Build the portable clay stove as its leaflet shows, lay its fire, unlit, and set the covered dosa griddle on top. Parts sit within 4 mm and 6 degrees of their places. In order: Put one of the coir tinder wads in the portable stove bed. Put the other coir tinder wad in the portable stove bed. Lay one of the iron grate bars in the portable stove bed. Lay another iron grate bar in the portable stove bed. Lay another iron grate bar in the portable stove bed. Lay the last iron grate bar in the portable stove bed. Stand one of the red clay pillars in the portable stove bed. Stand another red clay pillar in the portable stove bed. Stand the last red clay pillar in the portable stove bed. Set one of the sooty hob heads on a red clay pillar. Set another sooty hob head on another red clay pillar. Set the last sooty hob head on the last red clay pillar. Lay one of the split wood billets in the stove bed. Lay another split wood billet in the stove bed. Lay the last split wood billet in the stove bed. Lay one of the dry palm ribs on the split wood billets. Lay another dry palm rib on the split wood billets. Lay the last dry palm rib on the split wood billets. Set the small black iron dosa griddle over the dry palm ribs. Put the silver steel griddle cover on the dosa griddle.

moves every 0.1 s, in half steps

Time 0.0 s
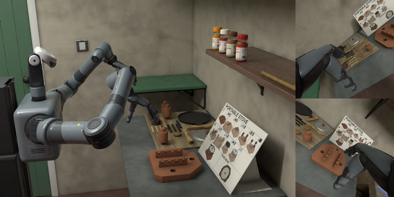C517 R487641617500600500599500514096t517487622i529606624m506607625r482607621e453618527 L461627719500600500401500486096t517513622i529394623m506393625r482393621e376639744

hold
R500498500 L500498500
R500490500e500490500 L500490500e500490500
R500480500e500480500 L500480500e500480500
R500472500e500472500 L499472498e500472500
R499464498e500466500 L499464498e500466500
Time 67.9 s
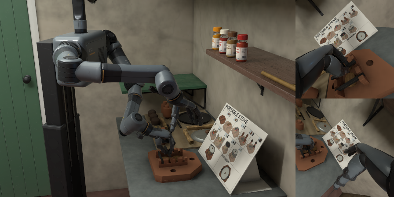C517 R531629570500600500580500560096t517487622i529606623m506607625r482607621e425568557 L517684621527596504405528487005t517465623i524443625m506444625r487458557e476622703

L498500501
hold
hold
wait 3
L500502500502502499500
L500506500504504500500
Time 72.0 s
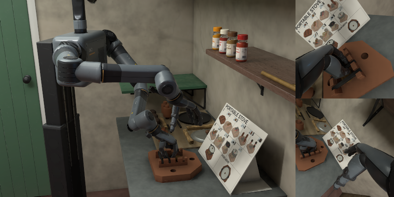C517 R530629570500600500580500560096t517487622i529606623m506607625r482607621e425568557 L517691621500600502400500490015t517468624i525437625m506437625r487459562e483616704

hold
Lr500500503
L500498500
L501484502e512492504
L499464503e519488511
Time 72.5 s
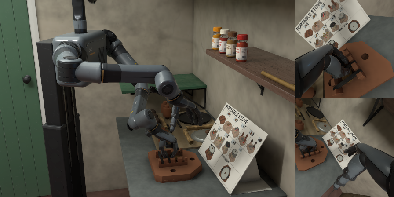C517 R530629570500600500580500560096t517487622i529606623m506607625r482607621e425568557 L517689621500600502400500490015t517468624i525437625m506437625r487460566e484615705

L503446519e528490532
L508434542e538490554
L516444568m500501500e537492576
L519464588500498500500e531496592
L520482601e522496600
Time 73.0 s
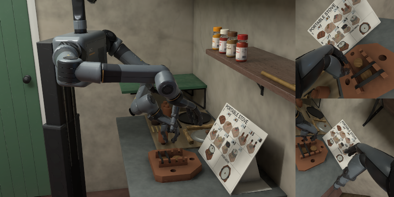C517 R530629570500600500580500560096t517487622i529606623m506607625r482607621e425568557 L520676637500600501401501490014t517468624i525437625m506438625r487460566e493613721

L520494604e513494601
L521500606e508490600
L520504604500498500500e501488597
L520506604e495484596
L520506604e490478592
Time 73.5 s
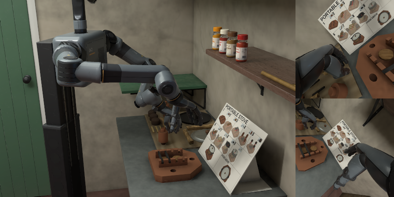C517 R530629570500600500580500560096t517487622i529606623m506607625r482607621e425568557 L525676666500600501401501489014t517468624i525437625m506438625r487460566e494610749

L520506604500498500500e485472591
L520506604e482468586
L521508603e478464583
L521506603500498500500e475460578
L519506602e471456573
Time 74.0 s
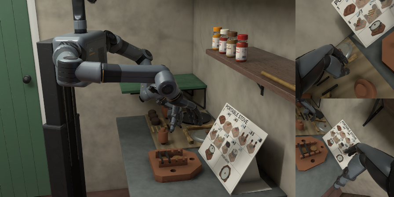C517 R530629570500600500580500560096t517487622i529606623m506607625r482607621e425568557 L530677692500600501401500487014t517468624i525437625m506438625r487460566e488601773

L519506602500498500500e470452567
L519506602
L519506602500498500500
L520506604
L521508603
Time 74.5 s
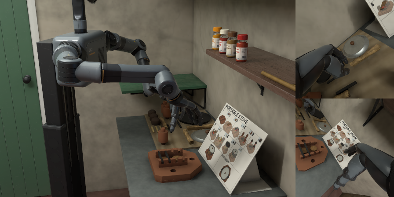C517 R530629570500600500580500560096t517487622i529606623m506607625r482607621e425568557 L536679723500600501401500486014t517468624i525437625m506438625r487460566e479588789

L520512601500498500500e472450535
L520518601
L520528597
L516542587
L512550566
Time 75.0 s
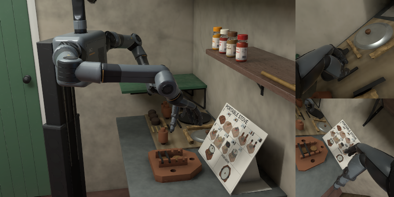C517 R530629570500600500580500560096t517487622i529606623m506607625r482607621e425568557 L540687748500600501401500485014t517468624i525437625m506438625r487460566e472580796

L506554539
L503548519500498500500
L502534506
L500516500
hold
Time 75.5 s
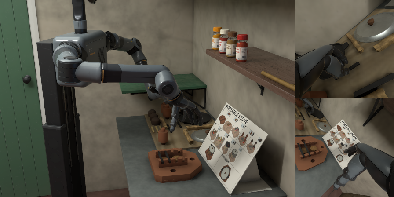C517 R531629570500600500580500560096t517487622i529606623m506607625r482607621e425568557 L541697752500600500401500484014t517468624i525437625m506438625r487460566e471586795

hold
hold
hold
L498504501
L498510501
L498512501
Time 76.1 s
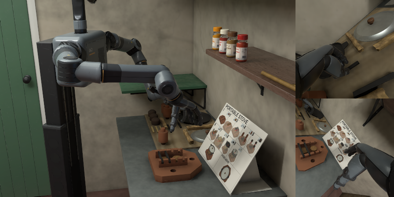C517 R530629570500600500580500560096t517487622i529606623m506607625r482607621e425568557 L541698752500600500401500484014t517468624i525437625m506438625r487460566e471587795

L498514501
L500514500
L499514498
L499510498
L498508501
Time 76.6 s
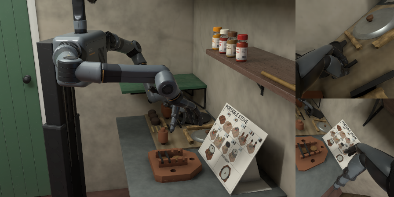C517 R531629570500600500580500560096t517487622i529606623m506607625r482607621e425568557 L541701752500600500401500484014t517468624i525437625m506438625r487460566e471590794

hold
L500504500
hold
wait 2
Lt500495500i499506500m500506500
hold
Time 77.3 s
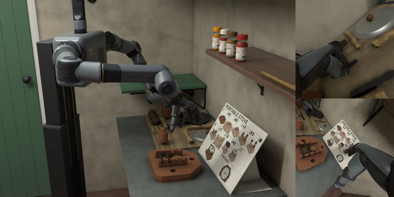C517 R530629570500600500580500560096t517487622i529606623m506607625r482607621e425568557 L541702752500600500401500484013t516468624i525439625m506439625r487460566e471591793

Lt500494500i499506500m500506500
Lt501499499i499506499m500501499
Lt501494498i500503499m500503498
Lt502488496i500505498m500506497r500500498
Lt502482494i500506497m500508496r500500497
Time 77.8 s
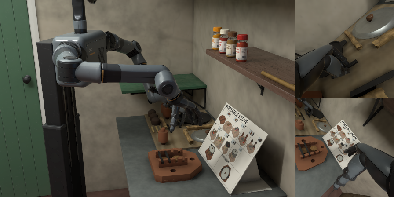C517 R530629570500600500580500560096t517487622i529606623m506607625r482607621e425568557 L541702752500600500401500484006t516466624i524444625m506444625r487460565e471591793

Lt502482494i499507497m500507497r500500497
Lr500500497
Lr500500497
Lt502484495r500500497
Lr500500497
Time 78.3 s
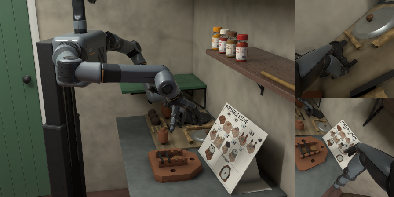C517 R530629570500600500580500560096t517487622i529606623m506607625r482607621e425568557 L541702752500600500401500484005t516465623i524444625m506444625r487460561e471591793

hold
L500490500r500499498e506488501
L501472497
L501452483
L494436461i499508497r500499499
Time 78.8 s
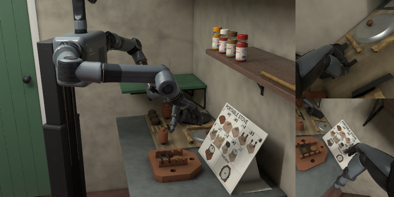C517 R531629570500600500580500560096t517487622i529606623m506607625r482607621e425568557 L541695749500600500401500484005t516465623i524443625m506444625r487459558e472586795

L489438436501500497500
L488450412501500494500
L486466402501502494500e525518479
L487476399501502494500
L486484397501500494500
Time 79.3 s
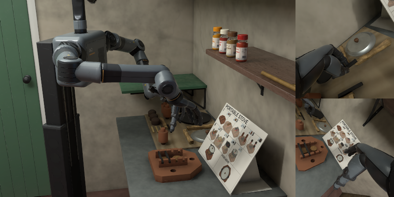C517 R531629570500600500580500560096t517487622i529606623m506607625r482607621e425568557 L537684725505600501401505485005t516465623i524443625m506444625r487458557e477588791

L485490396501500494500
L484490394500500493500e530554447
L485490396500500493500e531550442
L485490396502500492500e529552434
L485492396502502492500e525552429
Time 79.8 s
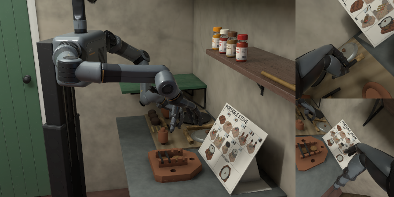C517 R530629570500600500580500560096t517487622i529606623m506607625r482607621e425568557 L534681696512599502402512485005t516465623i524443625m506444625r487458557e484603776

L485490396500502493500e524548423
L486490397500500493500e520542418
L484490398502500492500e517538413
L483490397502500492500e514534408
L485490396500502493500e510528405
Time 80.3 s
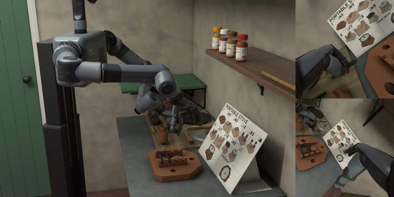C517 R530629570500600500580500560096t517487622i529606623m506607625r482607621e425568557 L530679668519598503403519486005t516465623i524443625m506444625r487458557e490614753

L485490396500502493500e503522402
L485490396501500494500e500516400
L483490397501500494500e496510398
L482492399500500493500e491504401
L485492403
